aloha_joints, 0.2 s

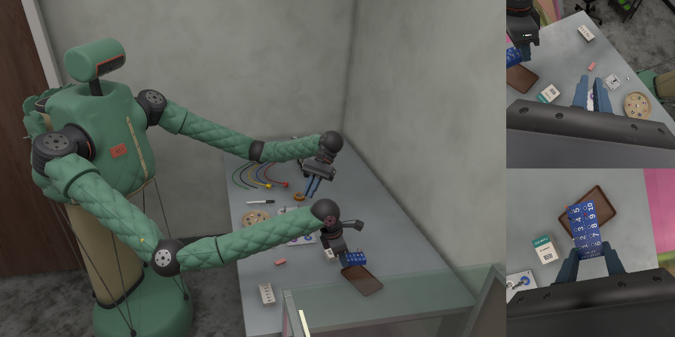R joints 63 8 -46 63 -136 86 5, 1043 12 116, 31 18 -93, 52 -85 0, 40. L joints 56 29 -33 85 -86 99 -57, 870 144 243, -14 -69 -71, -98 21 -1, 10. Torso joints 690. Camera 1194 -897 988, -40 76 -51, 89 45 -3
[0.971, 0.500, -0.577, 1.485, -1.505, 1.727, -1.001, 0.09, 1.096, 0.144, -0.798, 1.094, -2.381, 1.504, 0.079, 0.36, 0.690]

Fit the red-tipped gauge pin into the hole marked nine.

[0.971, 0.502, -0.576, 1.487, -1.500, 1.731, -1.000, 0.09, 1.102, 0.114, -0.808, 1.069, -2.454, 1.497, 0.250, 0.27, 0.690]
